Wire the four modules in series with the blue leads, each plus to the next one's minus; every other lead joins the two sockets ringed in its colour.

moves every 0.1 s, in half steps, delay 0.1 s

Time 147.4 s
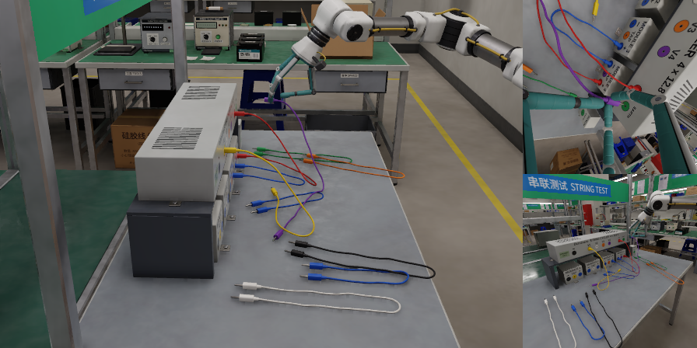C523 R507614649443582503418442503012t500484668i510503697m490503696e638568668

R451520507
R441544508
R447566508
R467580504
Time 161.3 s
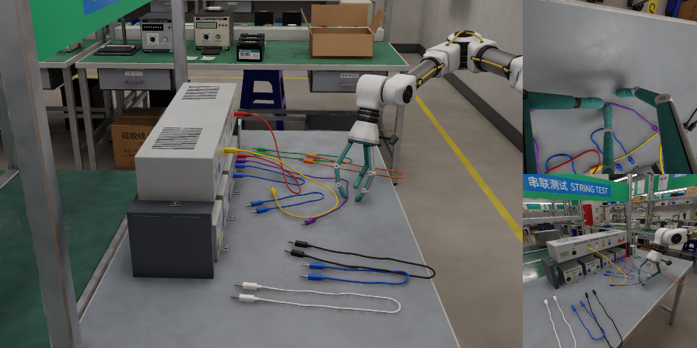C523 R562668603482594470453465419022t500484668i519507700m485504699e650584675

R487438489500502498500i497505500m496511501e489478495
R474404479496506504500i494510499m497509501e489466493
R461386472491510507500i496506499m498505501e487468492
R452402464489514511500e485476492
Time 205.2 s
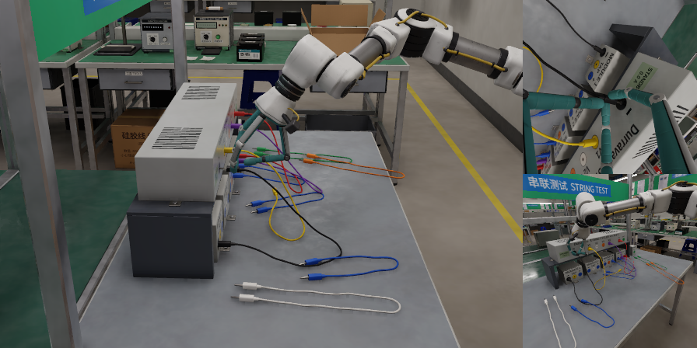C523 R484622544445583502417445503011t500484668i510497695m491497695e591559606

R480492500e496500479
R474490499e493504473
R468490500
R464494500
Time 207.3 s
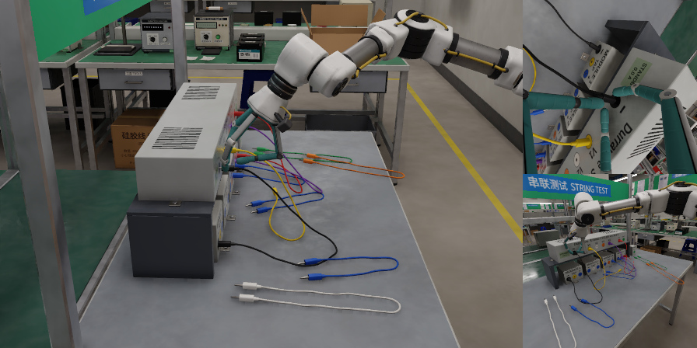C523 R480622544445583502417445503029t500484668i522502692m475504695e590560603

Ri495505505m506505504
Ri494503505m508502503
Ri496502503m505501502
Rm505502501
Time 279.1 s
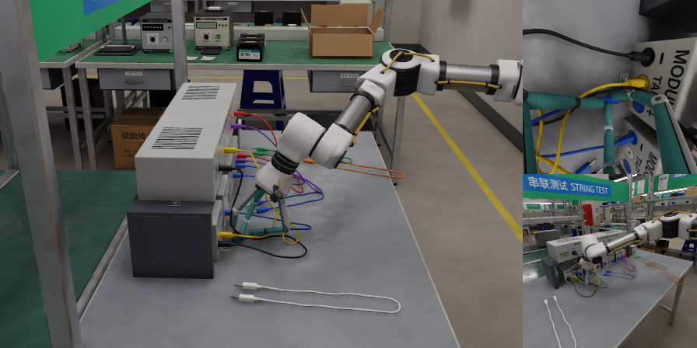C523 R488668547453588504422457545012t500484668i511502697m491503697e587584607

R516472500519468510500
R520466498523462513500e509472525
R520466498525458513500e509470525
R520472500525458513500e509474525
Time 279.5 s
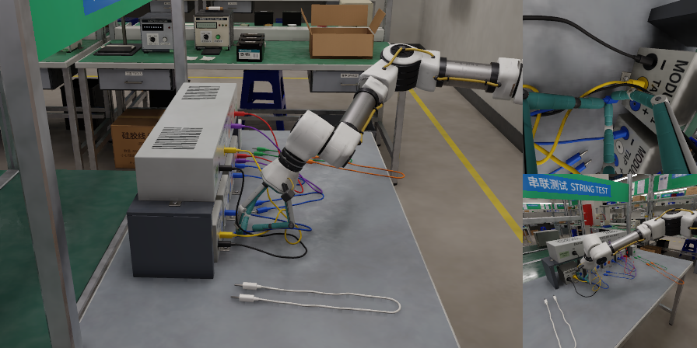C523 R490663547447584504418447522012t500484668i511503697m491502697e588580611

R518480498521462510500e508482521
R516486500517470508500
hold
R508494499506490503500
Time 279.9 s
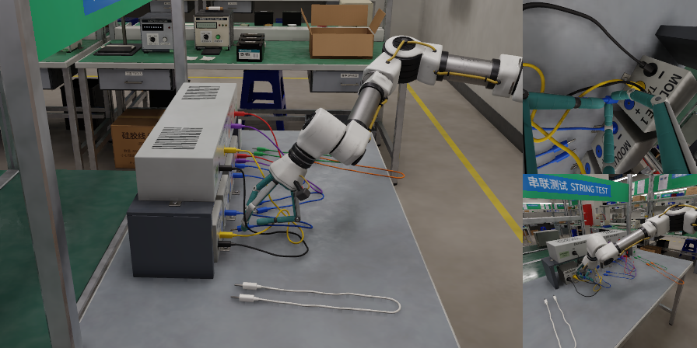C523 R492661547443582502418443504012t500484668i511503697m491502697e590577614

hold
R502496498
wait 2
R502498498502500504500
R504500498501500510500
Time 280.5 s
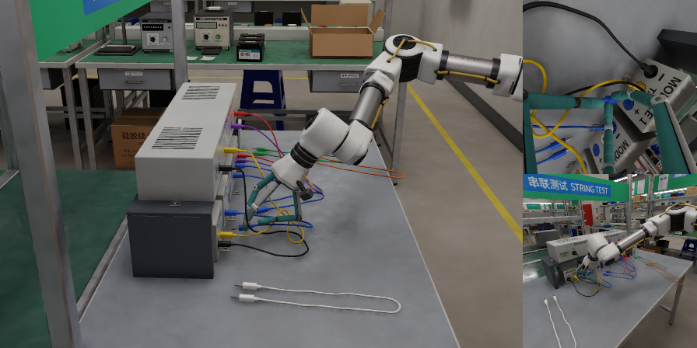C523 R492661547442581502419442503012t500484668i511503697m491502697e590577614

R506502501502502520500
R506504501501502526500
R506504501501502528500
R506504499501500526500
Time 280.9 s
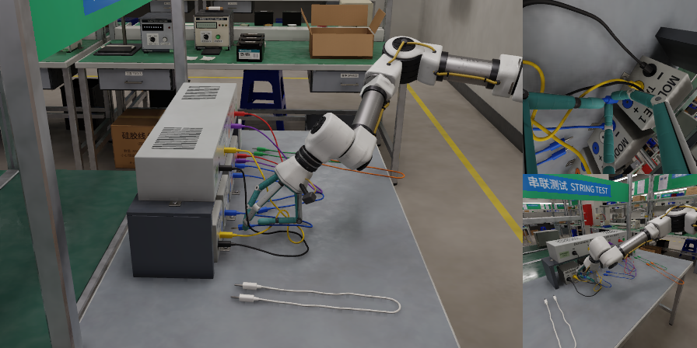C523 R492661547435576503424435503012t500484668i511503697m491502697e590580617

R506502497502500520500
R506502497500500516500
hold
hold
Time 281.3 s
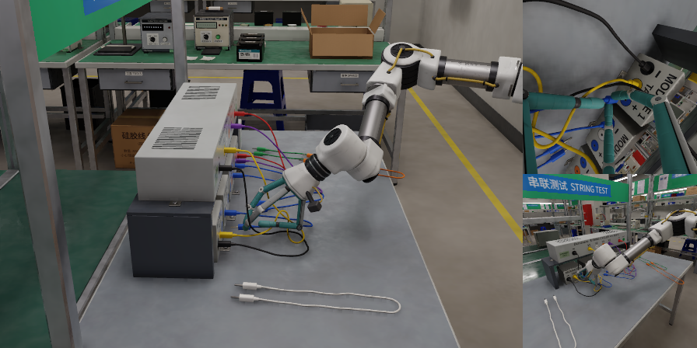C523 R492661547426568504432426503012t500484668i511503697m491502697e591583619

hold
hold
hold
R492498499e498500496
R482498500502500502500e497500492
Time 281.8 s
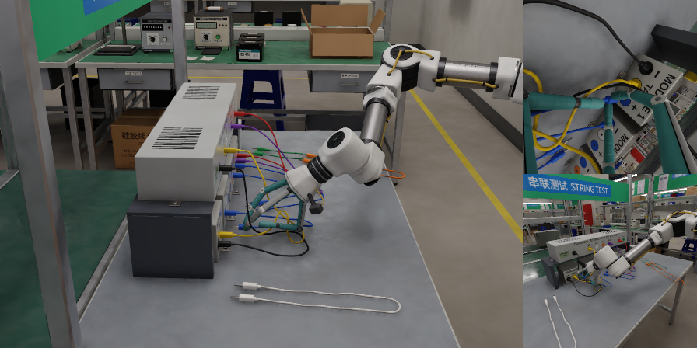C523 R492661547426567504433426503012t500484668i511503697m491502697e591584619

R476498501e495500487
R476498499502500504500
R478496500
R482496500
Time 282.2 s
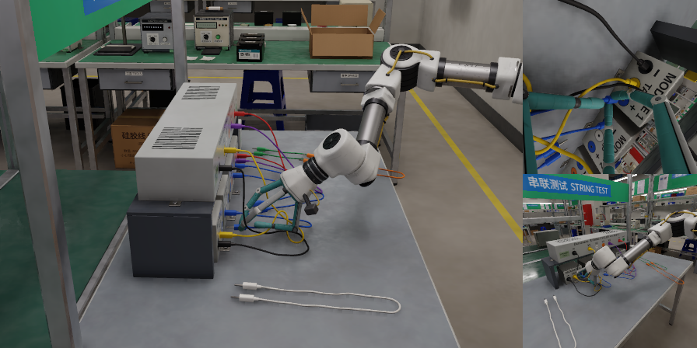C523 R488661548425566504434425503012t500484668i511503697m491502697e590584617

R482498500
R484498498
R488498499
hold
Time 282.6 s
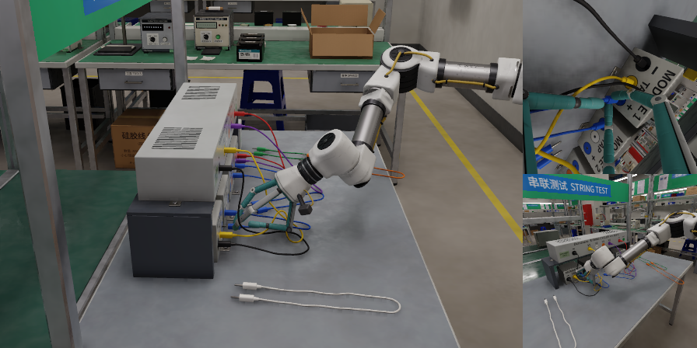C523 R485661548425566504434425503011t500484668i510502697m491502697e590584616

hold
hold
hold
R496498498
R494498499
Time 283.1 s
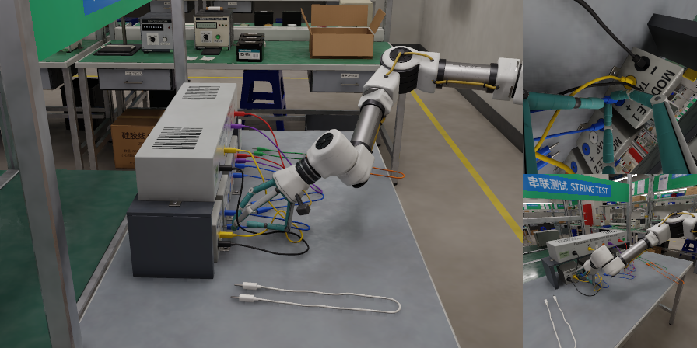C523 R485661548425566504434425503011t500484668i510501697m491501697e590584616

hold
hold
hold
hold
Ri474490488m525491488
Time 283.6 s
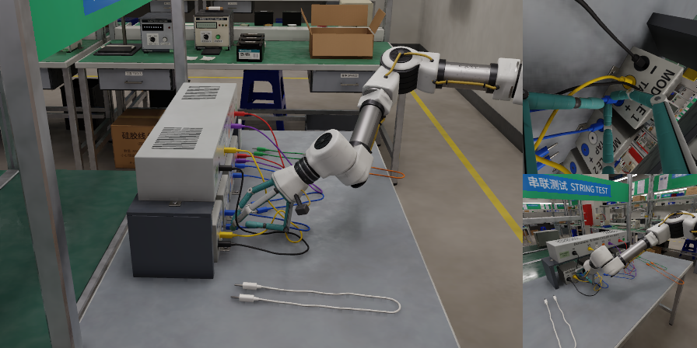C523 R484661548425566504434425503011t500484668i510501697m491501697e589584616

Rm526491488
Ri474492488
Ri474495489m526495489
hold
hold
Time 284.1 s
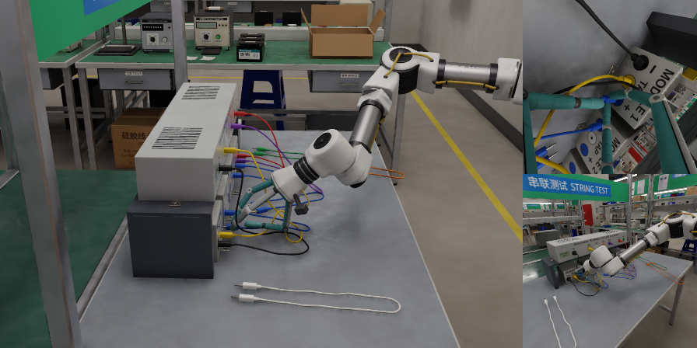C523 R484661548425565504435424503011t500484668i510498696m491498696e589584616

hold
R502498498
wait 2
R496496498
R490494497
R482494498
R474492499
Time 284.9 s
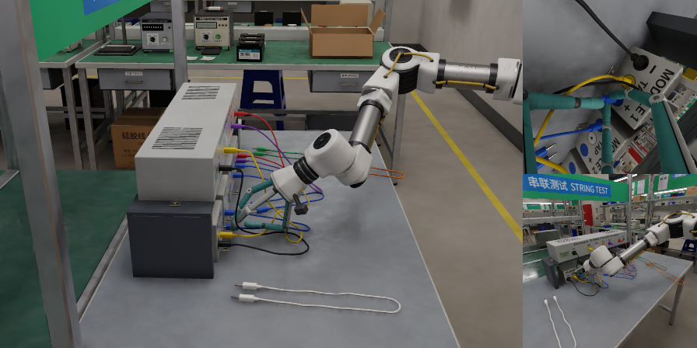C523 R483661548425566504434425503011t500484668i509497695m491497696e589585615

R468492500
R466492500e494500481
R470494501
hold
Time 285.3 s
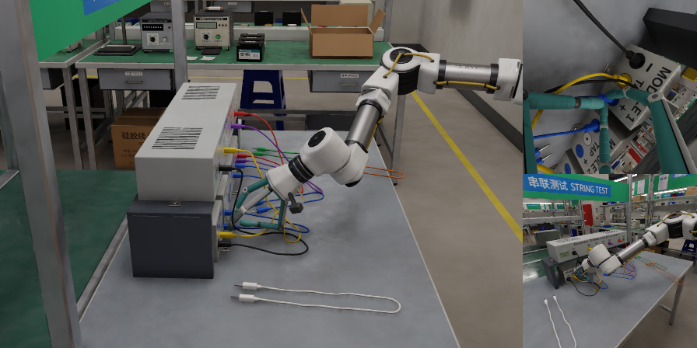C523 R479660548425566504434425503015t500484668i509492693m491491694e589584613

hold
hold
hold
R498502502
R508504501
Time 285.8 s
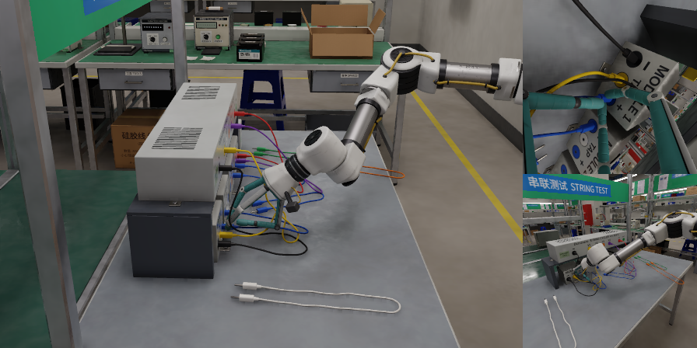C523 R479660548425566504434425503016t500484668i509491693m490490693e588584612

R516506500
R522508498
R518506498
R514504498
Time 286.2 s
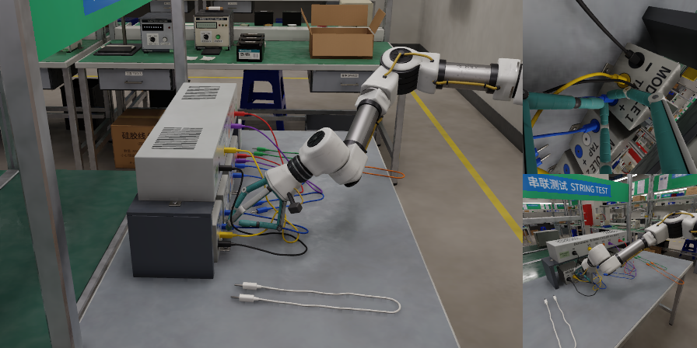C523 R481660548425566504435424503011t500484668i509497695m491496696e589585614

hold
hold
hold
Ri507504500m493505500
Ri513508499m488507498
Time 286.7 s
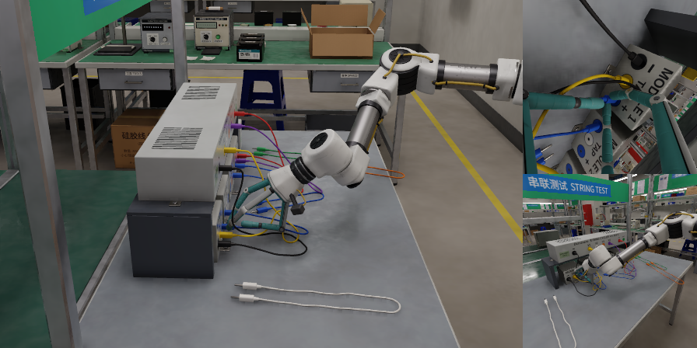C523 R481661548424565504435424503010t500484668i510500696m491499697e589585614

Ri512506497m489505496
Ri511507500m487507500
Ri501503503m497505503
Ri497502505m502504505
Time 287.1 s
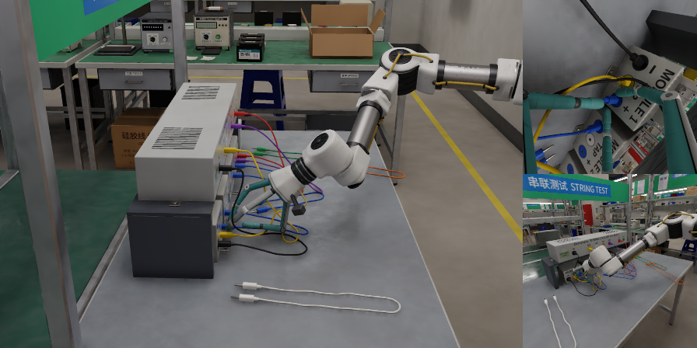C523 R482661548425566504434425503032t500484668i524509696m476508696e589585615

Ri494501503m506501503
Rm505500502
Ri498501501
hold
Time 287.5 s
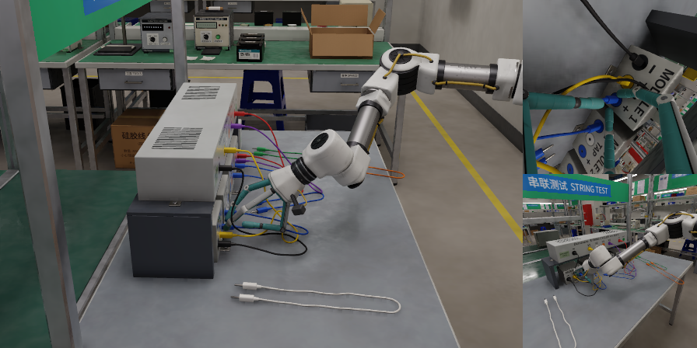C523 R482661548425566504435424503025t500484668i518510699m483509699e589585615

hold
R512478497
R524454499500498500500e508470517
R538416498500496498500e515442528
R546386499500492496500e522420535
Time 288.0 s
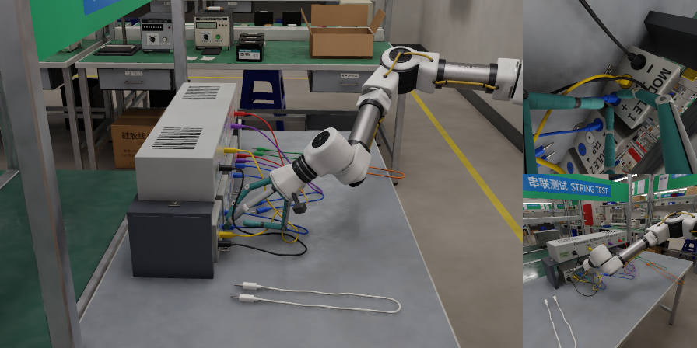C523 R484656548425566503434425502024t500484668i518510700m483509699e590581617

R547364497501486494500e530412542
R542354501501480490500e536406542
R538350504503474488500e542406543
R535350512504472486500e548406543
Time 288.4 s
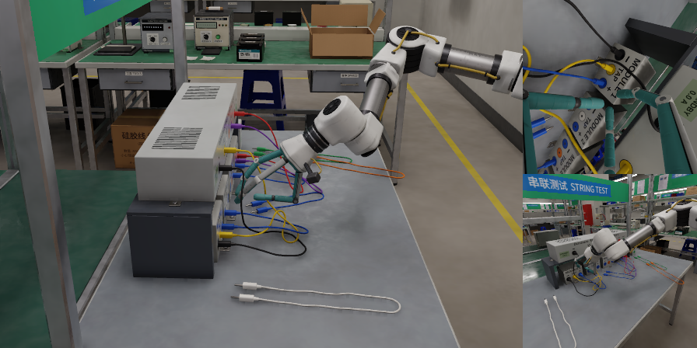C523 R490638548427568498432427497024t500484668i518509700m483509699e595567623

R534358536504468484500e558414557
R537374562504466482500e567432570
R535404598502466484500e575458589
R537434621502466484500e578482597
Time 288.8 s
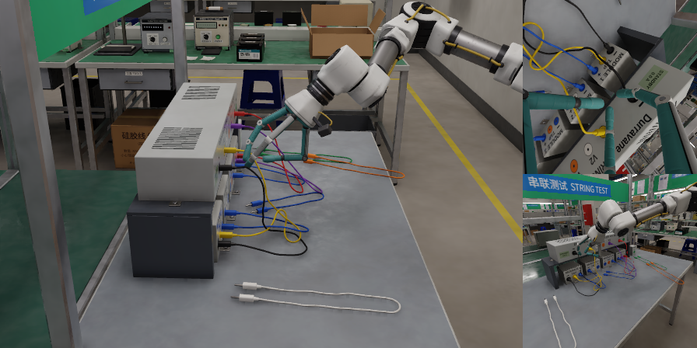C523 R495618553434574488428433484024t500484668i518510700m483509699e605555633

R531466640502466484500e574502595
R526484646504468484500e569518588
R526490648504470486500e564526579
R526496646503474488500e559526569
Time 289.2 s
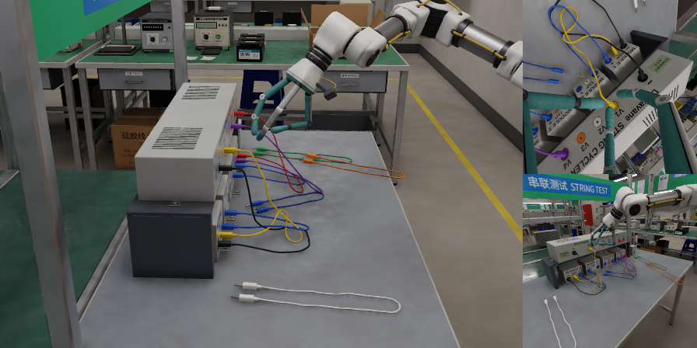C523 R501612574443579478427439471024t500484668i517510700m483509699e617556648

R524498625503482490500
R519498601
R515498562
hold
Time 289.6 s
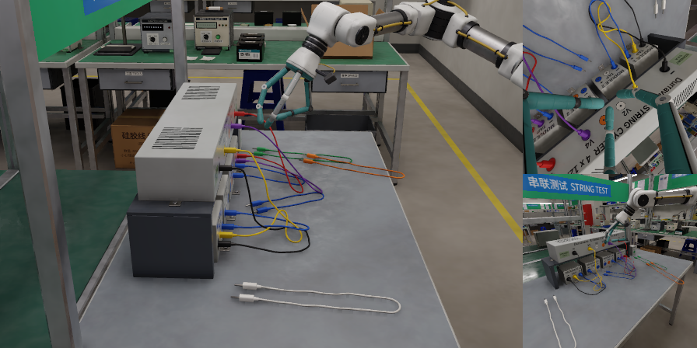C523 R505612594449582473427442463024t500484668i517510700m483509699e624558656

hold
R502498500500500500500
R502496498
hold
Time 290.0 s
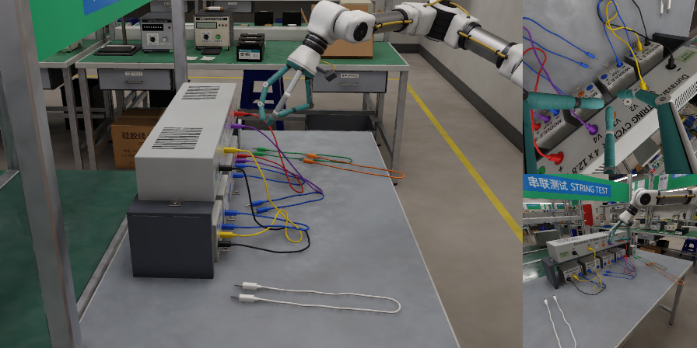C523 R505612596449582474427443463024t500484668i517510700m483509699e624559656

R502500498
R500518496
R496542496
R492576495
